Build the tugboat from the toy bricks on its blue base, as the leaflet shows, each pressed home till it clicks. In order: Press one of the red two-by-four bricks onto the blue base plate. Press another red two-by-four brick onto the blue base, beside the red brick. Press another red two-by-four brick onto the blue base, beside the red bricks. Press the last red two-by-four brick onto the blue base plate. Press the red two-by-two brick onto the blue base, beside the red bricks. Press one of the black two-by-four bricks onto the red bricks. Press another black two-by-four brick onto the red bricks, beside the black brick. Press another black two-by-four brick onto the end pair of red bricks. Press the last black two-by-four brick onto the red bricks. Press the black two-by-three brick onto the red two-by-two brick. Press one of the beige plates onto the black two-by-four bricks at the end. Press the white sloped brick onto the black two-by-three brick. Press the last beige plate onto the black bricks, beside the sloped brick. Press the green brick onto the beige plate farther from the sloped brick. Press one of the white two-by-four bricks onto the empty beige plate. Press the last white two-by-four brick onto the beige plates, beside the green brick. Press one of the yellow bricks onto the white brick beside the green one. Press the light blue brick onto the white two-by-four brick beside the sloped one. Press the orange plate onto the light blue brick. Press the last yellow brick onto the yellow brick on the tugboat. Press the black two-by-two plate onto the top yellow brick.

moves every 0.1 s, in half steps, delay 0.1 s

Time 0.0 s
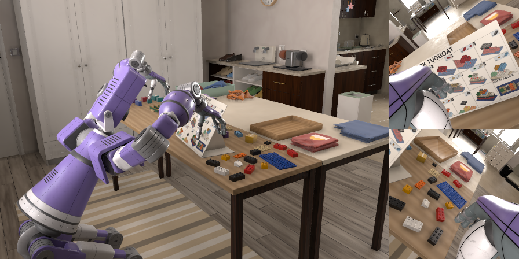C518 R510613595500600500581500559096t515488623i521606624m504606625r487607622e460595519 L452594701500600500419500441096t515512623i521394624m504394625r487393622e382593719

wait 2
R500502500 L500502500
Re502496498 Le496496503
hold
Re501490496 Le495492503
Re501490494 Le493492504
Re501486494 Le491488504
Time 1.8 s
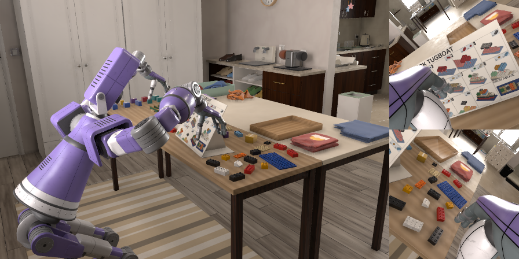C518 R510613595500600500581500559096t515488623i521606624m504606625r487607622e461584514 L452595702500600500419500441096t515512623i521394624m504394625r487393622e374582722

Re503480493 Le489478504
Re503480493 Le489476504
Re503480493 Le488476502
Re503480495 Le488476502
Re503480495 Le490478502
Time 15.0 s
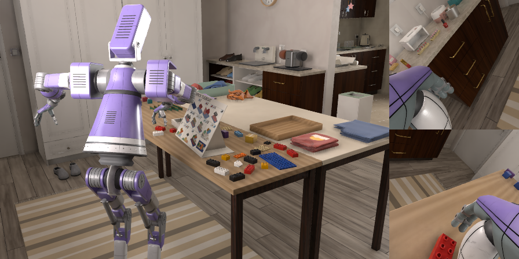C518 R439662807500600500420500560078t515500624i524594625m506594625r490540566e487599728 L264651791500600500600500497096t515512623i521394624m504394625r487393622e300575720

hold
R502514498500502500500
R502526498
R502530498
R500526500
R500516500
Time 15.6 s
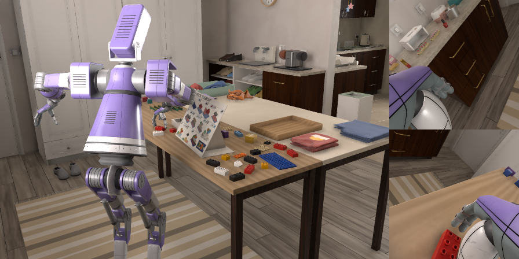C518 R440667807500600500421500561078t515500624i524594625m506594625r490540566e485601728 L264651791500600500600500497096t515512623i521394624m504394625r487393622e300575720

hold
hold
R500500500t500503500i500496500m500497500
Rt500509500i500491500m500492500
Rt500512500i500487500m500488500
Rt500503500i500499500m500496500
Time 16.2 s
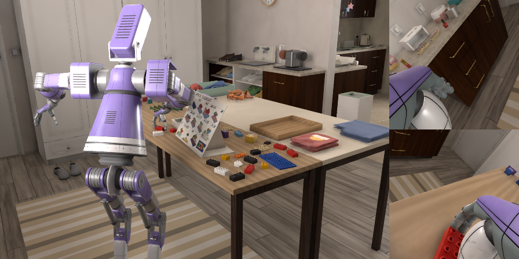C518 R440668807500600500421500561063t515508624i524585625m506586625r490540566e485602728 L264651791500600500600500497096t515512623i521394624m504394625r487393622e300575720

Rt500509500i499496500m500496499r500500499
Rt501524497i499489499m500491498r500500497
Rt503538492i499481498m500483496
Rt503537491i499481498m500482496r500500497
R500496500t503539490i498478497m499479495r500500497
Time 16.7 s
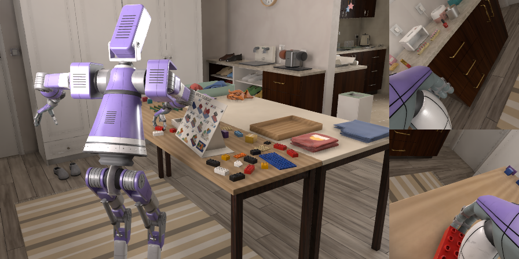C518 R440668807500600500421500561058t515512624i524584625m507585625r490540563e485602728 L264651791500600500600500497096t515512623i521394624m504394625r487393622e300575720

R500478500t503537491m499480496
R500456500t503534492i498480497m499481496r500500497e523474503
R500426500t502530494i499483498m500484497e532460506
R500404500500498500500t502526495i499485499m500487498r500501497e534452505
R500386500t501523496i499487499m500489498e530444506
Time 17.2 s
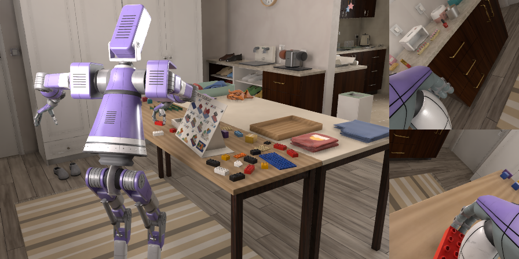C518 R440653807500600500420500561058t515511625i524584625m507584625r490541559e491594728 L264651791500600500600500497096t515512623i521394624m504394625r487393622e300575720

R500374500498496500500t501521497i499488499r500501498e524438507
R500366500498494500500m499490498r500501498e516434509
R500368500t501522497m499489498e510434510
R500366500500496500500t501524497i499487499m500488498r500501499e504432509
R506372499500494500500t502527496i499486499m500487498e499436506
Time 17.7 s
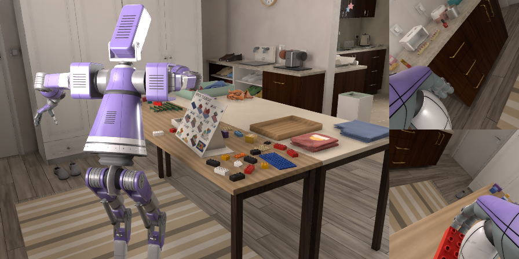C518 R440620807500600500418500558058t515510624i523583625m506584625r490542556e495577731 L264651791500600500600500497096t515512623i521394624m504394625r487393622e299575720

R523370491500494500500t502529495i499485499m500486498e510436498
R545386481498496500500t502531494i499484498e524446489
R577418468498496500500e550464473
R603454456500494500500e571486457
R618480449500494500500t502530494e579500447
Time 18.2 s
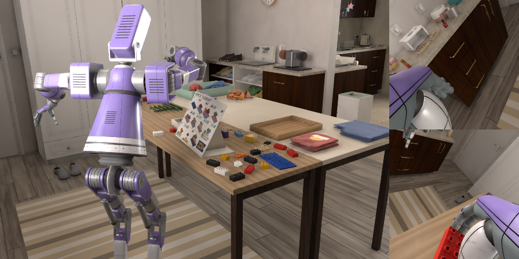C518 R455594801500600500416500554058t515511624i524583625m506584625r490543556e505566725 L264651791500600500600500497096t515512623i521394624m504394625r487393622e299575720

R622494448t502529495i499485498
R624502448498496500500t502528495
R622504448498494500500t502527496i499486499m499487498
R624504448498494500500t502526496i499487499m499488498
R622502448498496500500t502525496e545500442
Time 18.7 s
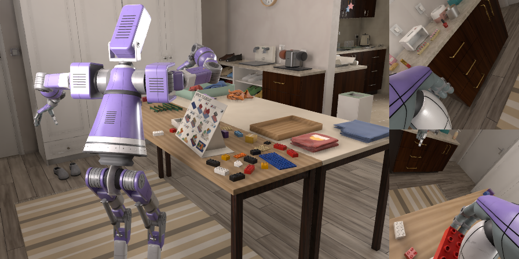C518 R487593787500600501413499550058t515511624i524583625m506584625r490543556e523569709 L264651791500600500600500497096t515512623i521394624m504394625r487393622e300575720

R620502449498496498500e538496445
R624500448500494498500e533496450
R624504446e528500456
R622508448498496500500e519500463
R609530453498494500500e513508473
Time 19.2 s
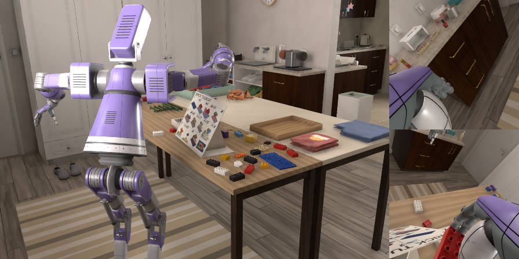C518 R519594773500600500411499546058t515511624i524584625m506584625r490543556e531568697 L264651791500600500600500497096t515512623i521394624m504394625r487393622e300575720

R599560457e513516475
R568594472500496498500e510530480
R536614486500496498500e503540487
R513620493500496498500e502544491
R504610497500496500500
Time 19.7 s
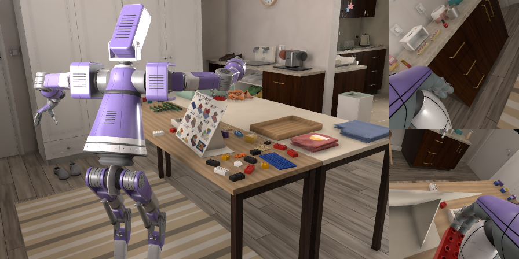C518 R535618766500600500409500542058t515511624i524584625m506584625r490543556e533577692 L264651791500600500600500497096t515512623i521394624m504394625r487393622e300575720

R500586500
R500564500
R500534500500500498500
R498512500
hold
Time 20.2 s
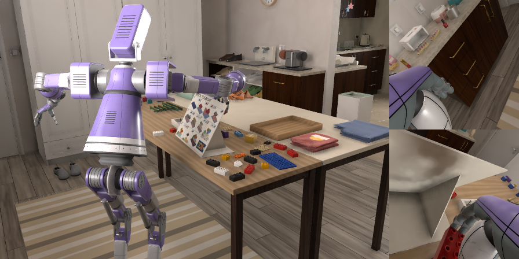C518 R535632766500600500409500541058t515511624i524584625m506584625r490543556e532582692 L264651791500600500600500497096t515512623i521394624m504394625r487393622e300575720

hold
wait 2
B500499497
B504497489
B509492478
Rt500525496 B513488466
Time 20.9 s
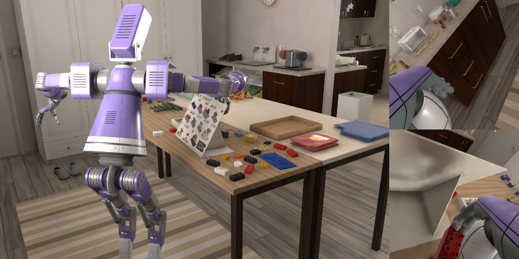C518 R540632763501600500410500544058t515511624i524584625m506584625r490543556e535582689 L269651796500600501600500494096t515512623i521394624m504394625r487393622e303575725

B517484456
B522480445
B525477437
B527474430
B528473426
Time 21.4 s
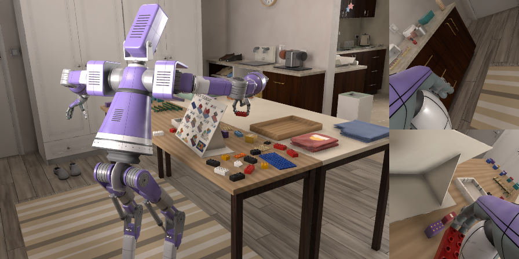C518 R573632743500600500421500561058t514511624i524583625m506584625r490543556e552582672 L315651831500600500597500474096t515512623i521394624m504394625r487393622e333575753

B530471421
B530470419
B530470420
B529471423
B528472425
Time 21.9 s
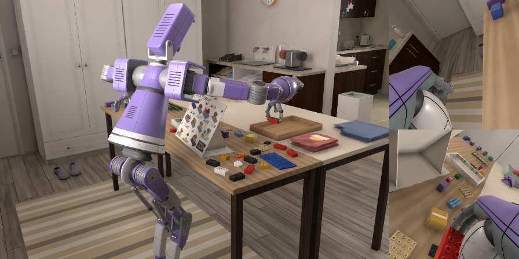C518 R610632702500600500443500582058t514511624i524583625m506584625r490543556e570582640 L389651862500600500585500447096t515512623i521394624m504394625r487393622e384575782

B525476433
B523478439
Rt502525497 B521481446
B517485458
B513489467
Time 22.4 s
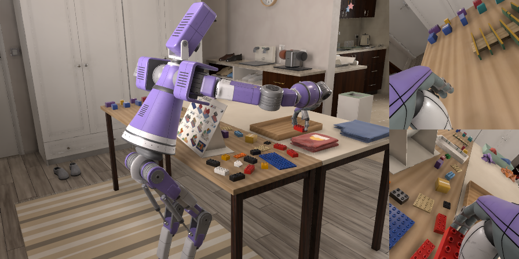C518 R630632667500600500461500592058t514510625i524583625m506584625r490543556e577582615 L448651870500600500572500430096t515512623i521394624m504394625r487393622e425575793

Rt503528495i499486498m500487497 B508493479
Rt503531494i499484498m500485497 B503497491
hold
hold
hold
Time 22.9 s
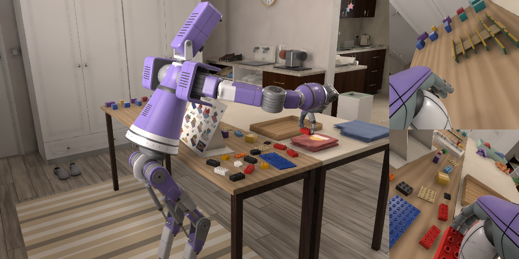C518 R632632661500600500465500594058t515511625i524583625m506583625r490543556e578582610 L457651870500600500569500428096t515512623i521394624m504394625r487393622e433575794

hold
Rt503529494m500486497
hold
Rt502528495i499486499m500487497
hold
Rt502526496i499487499m499488498
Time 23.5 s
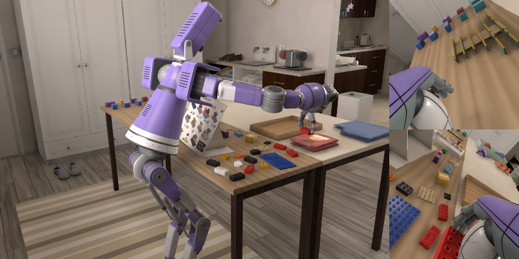C518 R632632661500600500465500594058t515511624i524583625m507583625r490543556e578582610 L457651870500600500569500428096t515512623i521394624m504394625r487393622e433575794

Rt502525496
R493504497m499489498
R480510492t501524497i499487499
R462520485
R445530479
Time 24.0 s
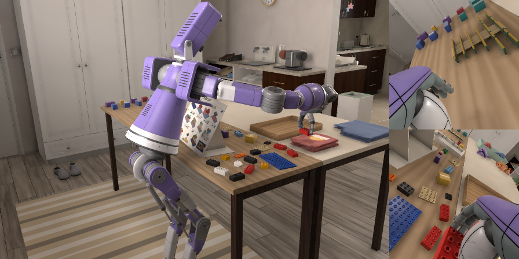C518 R629634660500600500465500594058t515510624i524583625m506583625r490543556e575583605 L458651870500600500569500428096t515512623i521394624m504394625r487393622e433575794

R429538474t501526496m500488498
R416544468t502528495i499486498m500487497
R407552466500502502500t502530494i499485498m500486497
R409560466
R420566469t502530495
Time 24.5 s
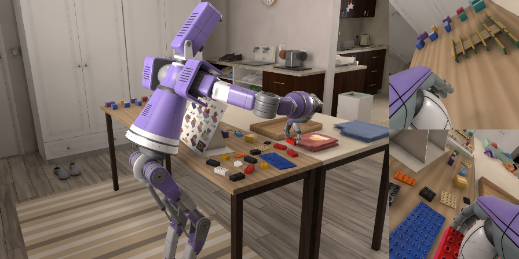C518 R608645652500600499466501594058t515510624i524583625m506583625r490543556e562582585 L457651870500600500569500428096t515512623i521394624m504394625r487393622e433575794

R440570478t502529495
R463568487t502528496i499486499m500487498
R482560493t502527496i499487499m500488498
R495540497t502526496
R500520500t502525496i499487499m499488498
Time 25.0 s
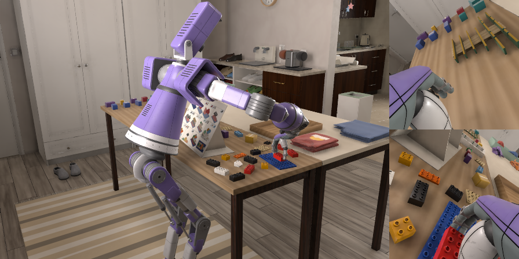C518 R597662648500600500465500594058t515510624i524583625m507583625r490543556e559584582 L457651870500600500569500428096t515512623i521394624m504394625r487393622e433575794

R502504500500502500500
R500500500
Rt502527496i499486499
hold
hold
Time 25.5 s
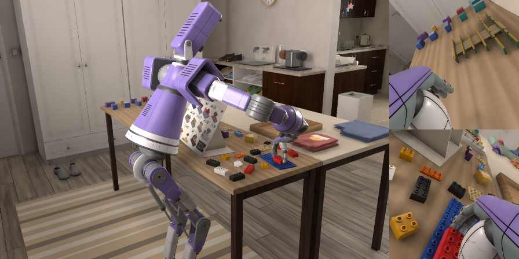C518 R597663648499600500466500594058t515511624i524583625m506584625r490543556e559584583 L457651870500600500569500428096t515512623i521394624m504394625r487393622e433575794

hold
R502502500
R504506497502498498500
R502508500t501528495m500487497e505496503
R500508500500500500500
R500508500
R500510500498500500500
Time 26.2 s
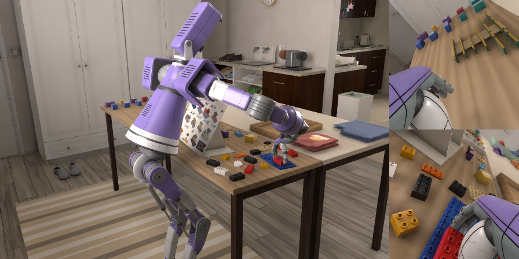C518 R597665648500600500466500594058t515511624i524583625m506584625r490543556e560584583 L458651870500600500569500428096t515512623i521394624m504394625r487393622e433575794

R500510502491500496500
R498510502486500493500
R500512502487500495500
R500516500494500499500
R501518496507500503500
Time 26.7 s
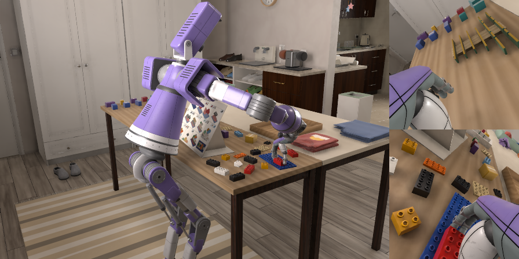C518 R597666648503600493466508594058t515510624i524583625m507583625r490543556e561585584 L457651870500600500569500428096t515512623i521394624m504394625r487393622e433575794

R501516494513500505500
R501510496511500506500
R500506498
R500504498
hold
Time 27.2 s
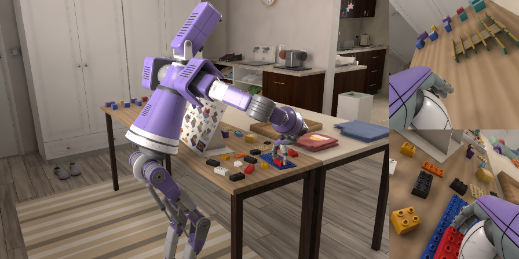C518 R598666648500600500466500594058t515510624i524583625m507583625r490543556e560585584 L457651870500600500569500428096t515512623i521394624m504394625r487393622e433575794

hold
Rt501514499i499493500m500493500
R500502500t500499500i500499500m500499500
R500500500i500501500m500501500
R500494500t500499500i500501500m500501500
R500478498t500499500i500502500m500502500
R500464498t500498500i500503500m500503500
R503466487495500497500t500491500i500508500m500508500r500499504
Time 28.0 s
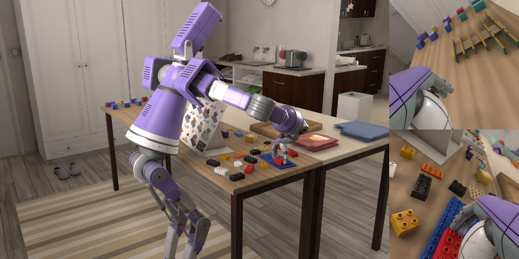C518 R598662647500600500466500594064t515507624i524586626m507587625r490543556e559583582 L458651870500600500569500428096t515512623i521394624m504394625r487393622e433575794

R509478474491500496500t500493500i500506500m500506500r500498506
R515488462487500497500t500496500m500503500r500497507
R515498456485500497500r500499505
R512506467489498496500r500500504
R506510480494500499500
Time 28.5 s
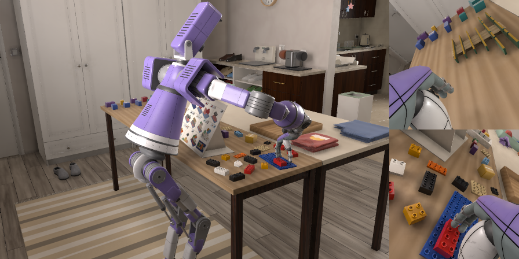C518 R601660638504599490466511593076t515501624i524592626m507592625r490540564e558580580 L457651870500600500569500428096t515512623i521394624m504394625r487393622e433575794

R503516493495500505500
R502524500494500509500r500500501
R502530502495502513500
R502536500494502511500m499501500
R500536498498500492500m499503501
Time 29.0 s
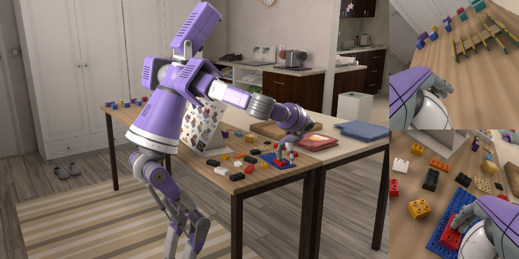C518 R601662638496599488466509593073t515501624i525589626m508589624r490540566e561584584 L457651870500600500569500428096t515512623i521394624m504394625r487393622e433575794

R495530497501498477500i499505499m498504502
R497520495m498506502
R499512496491500496500i499507500m498506502
R504504497i499507500m498506502
R504496497494500499500m498506502
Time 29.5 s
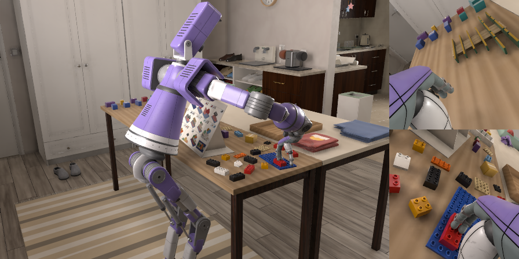C518 R601662637504599491465510593075t515501624i523591625m506592625r490540566e558581581 L457651870500600500569500428096t515512623i521394624m504394625r487393622e433575794

R502490498
R500486500
R500488500i501498500m501499499
Ri501497500m502497499
Rm501497499
